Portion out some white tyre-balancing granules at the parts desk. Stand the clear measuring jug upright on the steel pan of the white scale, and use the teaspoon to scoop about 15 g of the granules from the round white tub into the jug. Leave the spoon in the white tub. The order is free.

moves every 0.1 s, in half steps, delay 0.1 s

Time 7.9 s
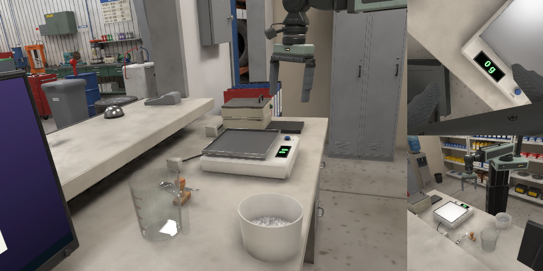C518 R559550477490599502445493583110e586484461

hold
R490500497502494501500
R476500491506486500497
R458500486509478498500
R446498478513470498495
R438498476515466498500
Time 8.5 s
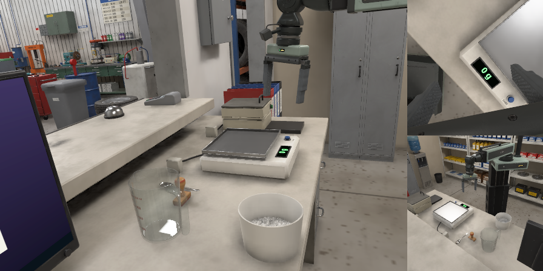C518 R551550474490599507433489573102e579484457

R435496471515462498495
R434496469515462498500
R435496465515464498493
R434494460515464498500
R433494458515462500494
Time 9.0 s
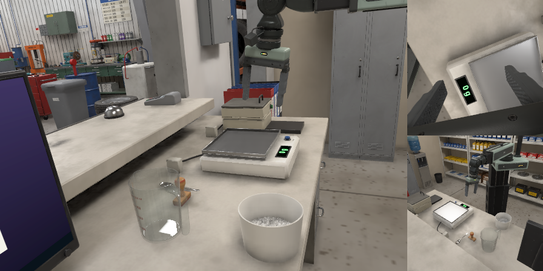C518 R536550466489598516414483548090e568484447

R434494456513462499500
R434494454515464498493
R435492450515464498500
R436492448515464498495
R439490445515464498500
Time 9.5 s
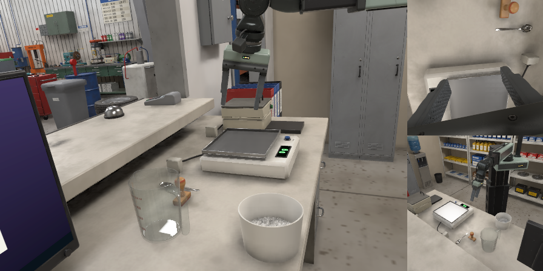C518 R519548454484595525403480514072e554484433

R438490441515464498496
R437490436515462498500
R439490437515464498500
R442488433516464501500
R441488429516464501500
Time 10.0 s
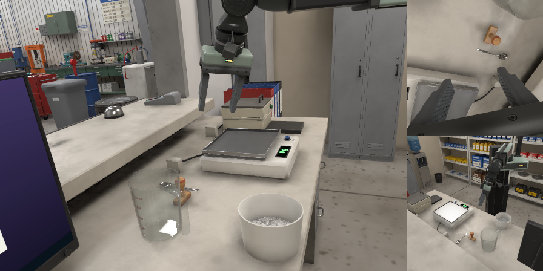C518 R503545438477592533404484479068e543484416

R442488425517464499500
R443488421517464499497
R447486418517464499500
R448486414517464499500
R451486415517464499500
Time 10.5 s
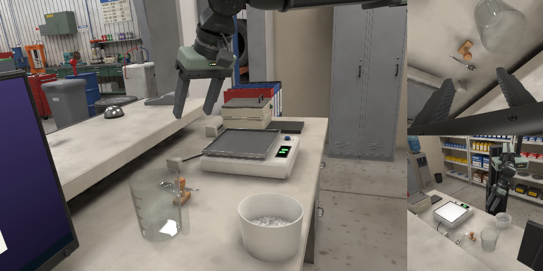C518 R488542418467587538416491447065e535484396

R457486419516466501500
R464488429515472500500
R473490442510478501500
R483494464506486502500
R494496484
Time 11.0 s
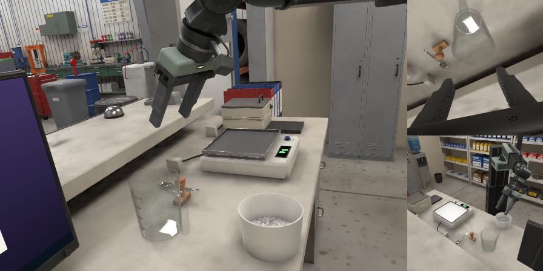C518 R478539399458582539432500426065e531484377

hold
R499500502500500500500
hold
R500504500
R500514500e500514500
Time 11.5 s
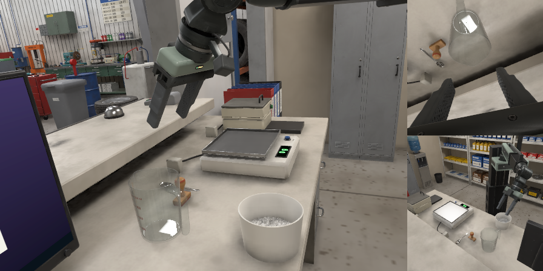C518 R478539399458582539433500426065e531484377

R500530500e500530500
R500544500e499542502
R500554500e497546503
R500560500e493546504
R500558500e495546505
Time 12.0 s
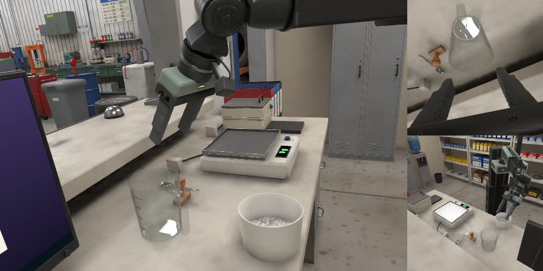C518 R478550399458583538433500426065e530494377

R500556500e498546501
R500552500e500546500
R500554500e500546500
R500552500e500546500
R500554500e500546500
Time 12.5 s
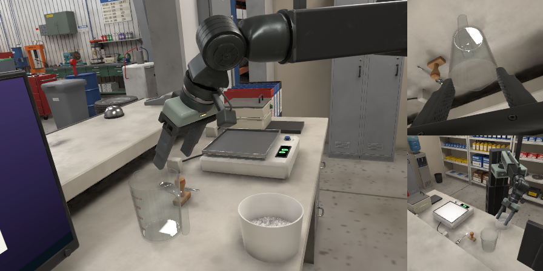C518 R478562399459583538433500426065e530507377

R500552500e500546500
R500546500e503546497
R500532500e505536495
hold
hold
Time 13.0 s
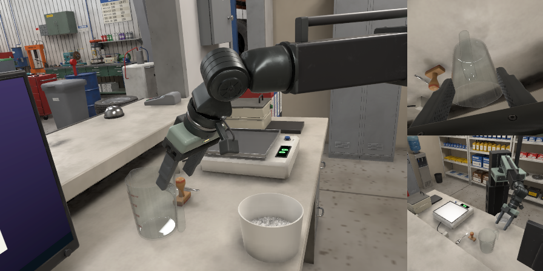C518 R478572399457582539433500426065e531516377

R502498501
hold
hold
R487500515500498500500
R475500530500494500500
R465500544500492500500
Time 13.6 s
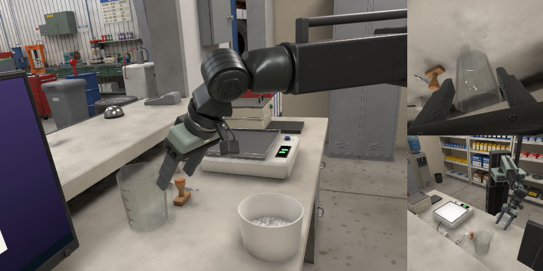C518 R476571401457582538433500425065e529517379

R463500548500492500500
R469500543500492500500
R476500535500494500500
R486498521
hold
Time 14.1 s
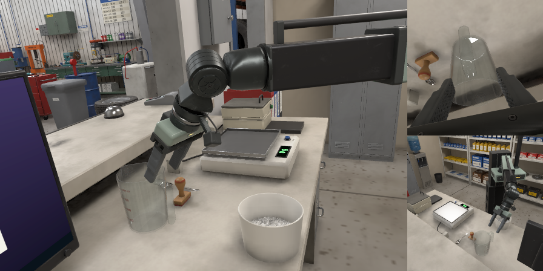C518 R469572410455582535438500421065e524517388

hold
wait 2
R500500500
R500510500e502510501
R500526500e502526501
R500542500e501540502
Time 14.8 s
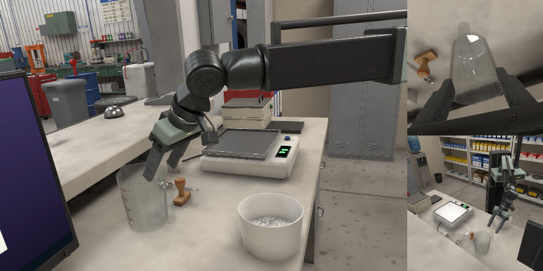C518 R468572411455582535438500421065e523517389

R500554500e497546503
R500560500e494548507
R500558500e496546505
R502552501e501546502
R502542501e507546498
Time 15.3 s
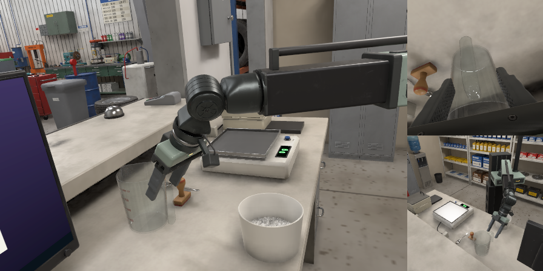C518 R468586411456583534438500421065e522531390

R500526500e507532496
hold
hold
hold
hold
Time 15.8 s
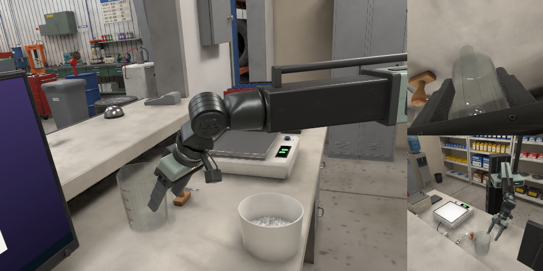C518 R468590411455582536438500421065e523535389

R500500500500500500460
R500498500500500500460
R500500500500500500460
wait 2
R500498500500500500462
hold
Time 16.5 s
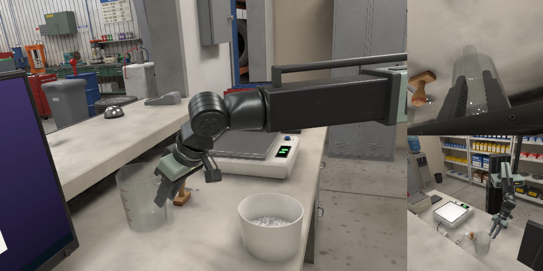C518 R468590411455582536438500421025e523535389

hold
hold
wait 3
R500498500
R500490500e501490502
R500474500e502476501
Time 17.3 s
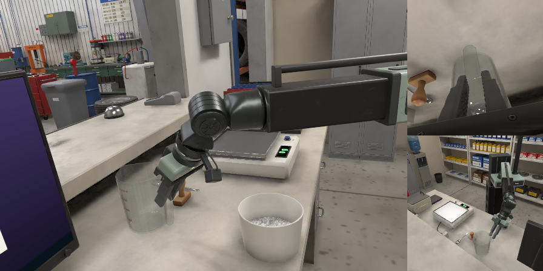C518 R468590411455582535438500421022e523535389

R502458501e504462499
R502444501e509454496
R500438500e512452495
R500440500e507454496
R500444500e507454498
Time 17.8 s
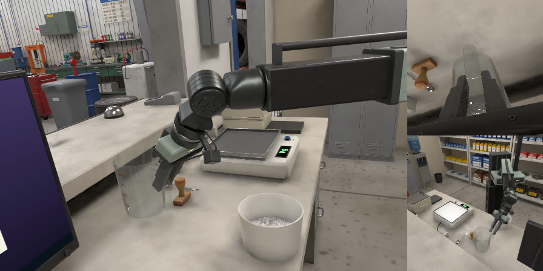C518 R468578411454581536438500421022e524523389

R500442500e505454497
R500444500e504454499
R500444500e504454499
R500448500e501454502
R500460500e496456505
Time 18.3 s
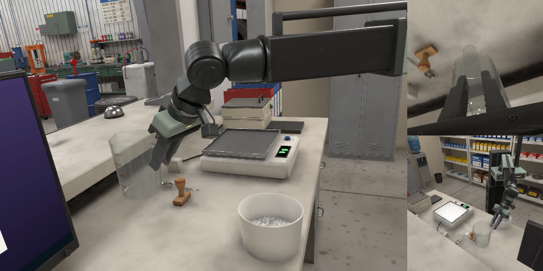C518 R468565411454581536438500421022e524511389

R500476500e497474503
hold
R502500501501500502500
hold
hold
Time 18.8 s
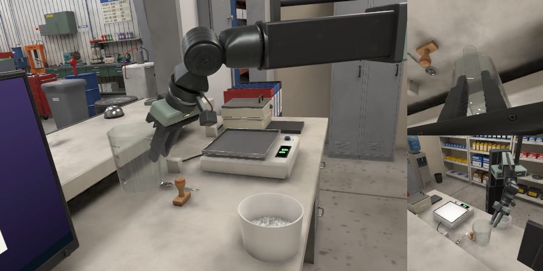C518 R468562411455582535438500421022e523508389

R512498522500496500500
R529498546500492500500
R549496568500490500500
R561496576502490501500
R569498580502490501500
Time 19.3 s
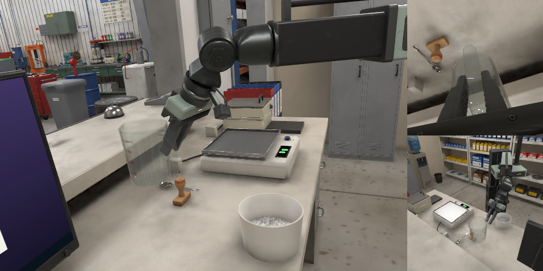C518 R475562422453582532443500418022e530507398

R570500582502490501500
R571500585502490501500
R571498587502490501500
R569498586502490501500
R567498584502490499500
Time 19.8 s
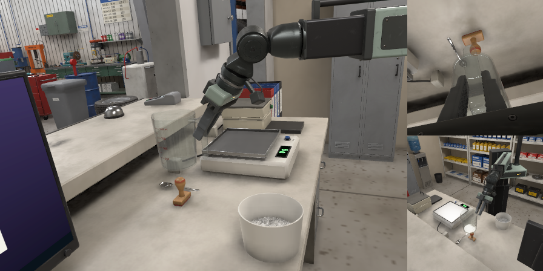C518 R494562444450582528452500412022e550507419

R569500584501490498500
R569498584500490500500
R569498586500490500500
R569498586502490501500
R569498586502490501500
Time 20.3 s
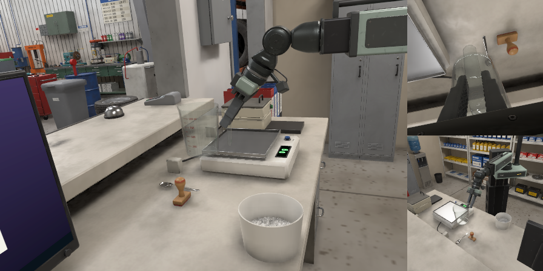C518 R513562468447582522462500407022e572507444

R569498584502490499500
R567498584501490498500
R569498586500488500500
R567498586502488501500
R569500586502490501500
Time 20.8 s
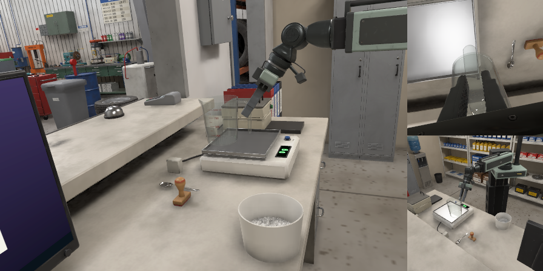C518 R531562490445582515473500404022e588507465

R564500581502492501500
R558500573502492501500
R549500562502492501500
R536500548502494501500
R519500526
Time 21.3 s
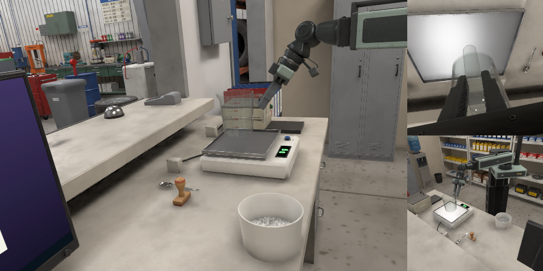C518 R545562508444582511481500402022e600507482

R508500509
hold
R500500500499500502500
hold
hold
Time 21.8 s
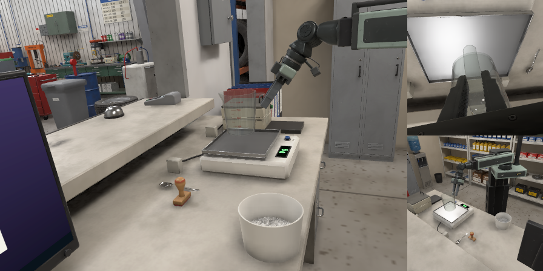C518 R546562509444582511481500402022e601507483

hold
R500508500e501510502
R500524500e501526502
R500540500e499540502
R500544500e500546500
R500538500e502540501
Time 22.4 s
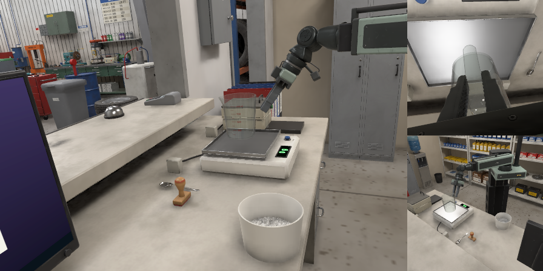C518 R546567509444582511481500402022e601512483

R501522498e499524502
hold
R500498500500498500500
hold
hold
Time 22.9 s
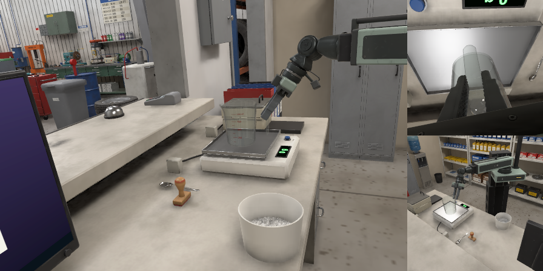C518 R546572509444582511481500402022e601517484

hold
R500500500
R500502500
hold
hold
R500502500
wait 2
R500502500501500498528
hold
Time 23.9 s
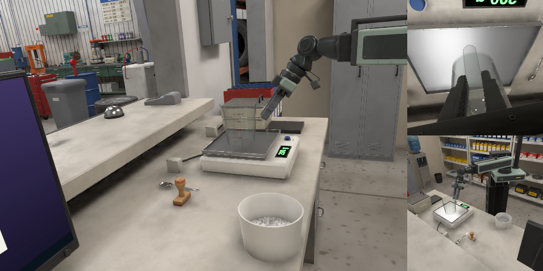C518 R546573509443582511481500402022e601518483

hold
hold
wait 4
R500498500
R500486500e500486500
R500468500e500468500
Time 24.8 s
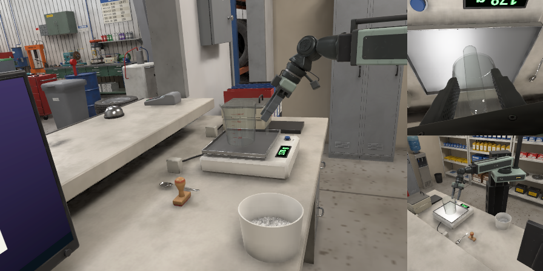C518 R546573509444582511481500402050e601517483

R500450500e504456499
R500442500e507454498
R500440500e509454498
R500444500e506454500
R500446500e502454501
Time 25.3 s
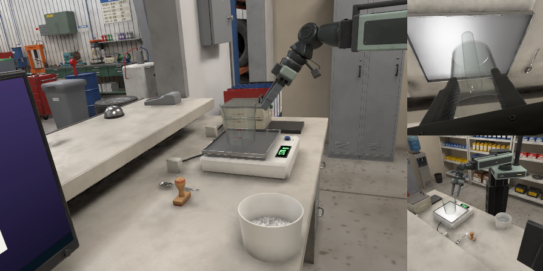C518 R546560509442581511481500402050e602505483

R500454500e496454501
R500470500e493466502
hold
hold
hold
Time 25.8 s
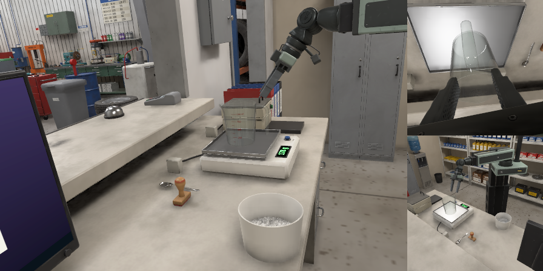C518 R546553509444582511481500402050e601498483

hold
hold
R490500497507490498500
R479500494516480496500
R467502491524470495500
R460502488529462494497
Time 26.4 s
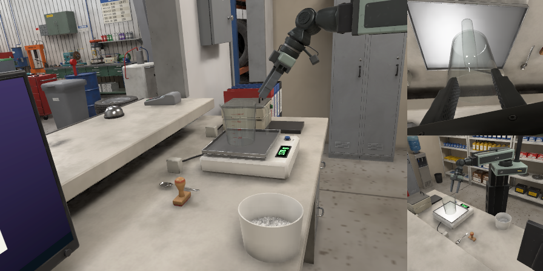C518 R544553508444582512491508401050e597498482

R458500488533458493500
R456500485533458493500
R457500483533458493500
R455498483533458493500
R455498483533458493494
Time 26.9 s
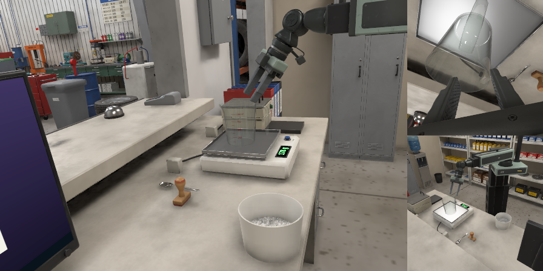C518 R532553505445582515529536411047e586498477

R455496483533458493491
R454496480534456491500
R454496479534458491497
R453496476534458491500
R453494476533458493500
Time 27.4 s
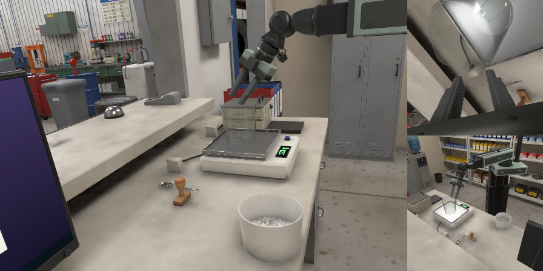C518 R520553500445581519562555443035e576498471

R453494476533458493500
R454494472532458490495
R454494472534458491500
R454494472533458493500
R454494470534458491500
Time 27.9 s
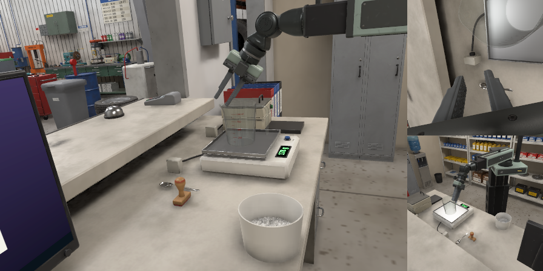C518 R509552493444580522579559484030e568498466

R453492468534458491497
R454490466534458491500
R454490466534458491500
R454492464533458493500
R454492464533458493500
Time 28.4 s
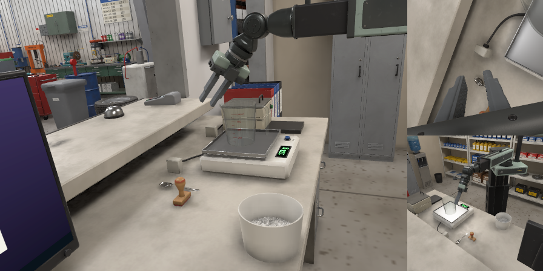C518 R497550485442578525581549533027e558498458

R455490462536460492500
R453488460536460492500
R454488458536460492500
R454488458536458492500
R458490459531462492500
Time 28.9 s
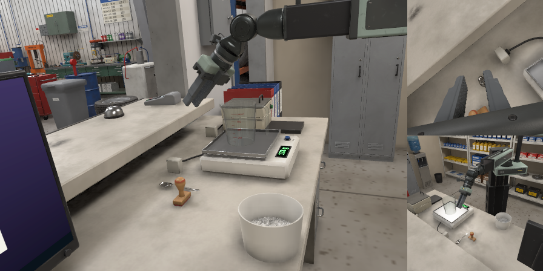C518 R484547474438574527561523576027e548498446

R464490460529466494500
R470492466524472495500
R478492475520478495500
R487496486511488497500
R495498495
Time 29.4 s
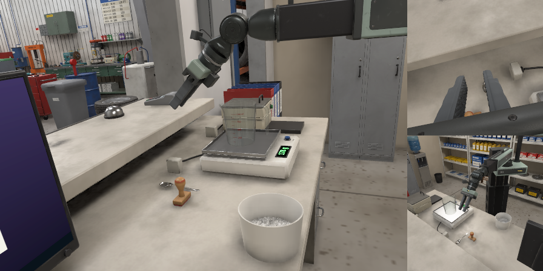C518 R476546466435571528541502591027e543498440

hold
hold
hold
hold
R500504500
R500516500e500516500
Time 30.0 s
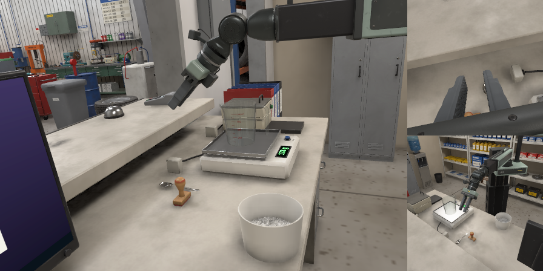C518 R475546465435571528539500592027e543498439

R500530500e500530500
R500542500e499540502
R500550500e498544501
R500560500e493546504
R500558500e493546502
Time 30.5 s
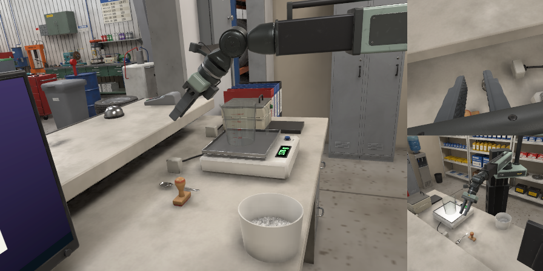C518 R475557465436572527539500592027e542509440

R500552500e498546501
R500552500e500546500
R500552500e499546502
R500552500e500546500
R500552500e500546500
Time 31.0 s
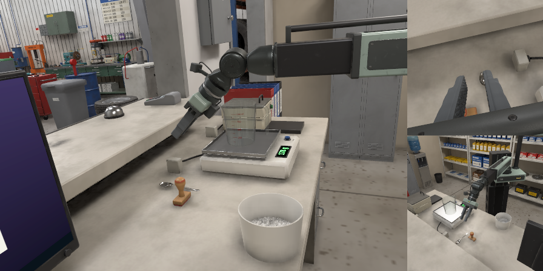C518 R475569465436572527539500592027e542521440

R500552500e498546501
R500552500e500546500
R500550500e500546500
R500552500e500546500
R500550500e500546500
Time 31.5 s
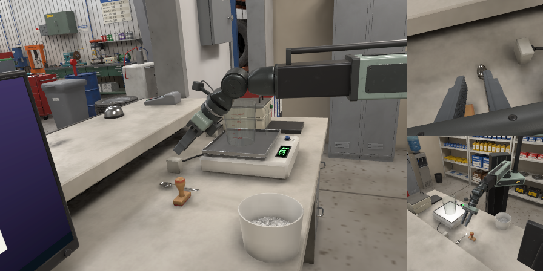C518 R475582465436572527539500592027e542534440

R500546500e502546499
R501538498e507544498
R501526498e505530497
hold
hold
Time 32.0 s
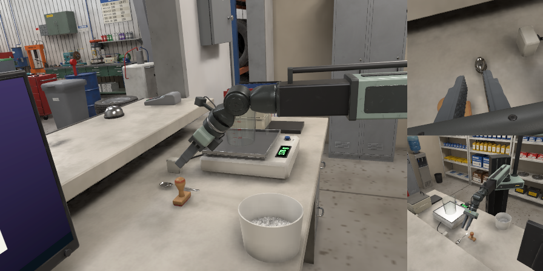C518 R475590465435571528539500592027e543542439

hold
R502500515
R502500528500502500500
R502500523
hold
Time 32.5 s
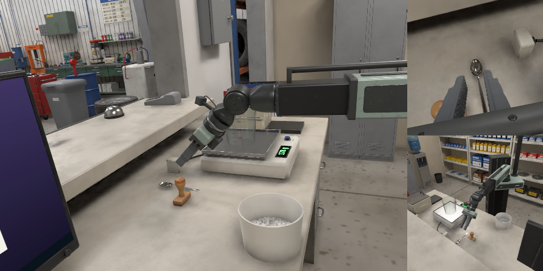C518 R475590469435571528540500592027e542542442

hold
hold
R500502500
R500514500e500516500
R500532500e500532500
R500548500e498542501
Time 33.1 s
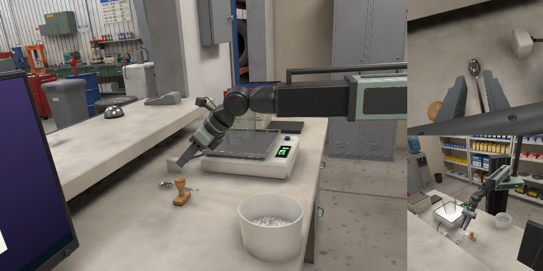C518 R476592469435571528540500592027e542543442

R500558500e493548502
R500558500e493546502
R500554500e496546501
R500552500e498546501
R500548500e500546500
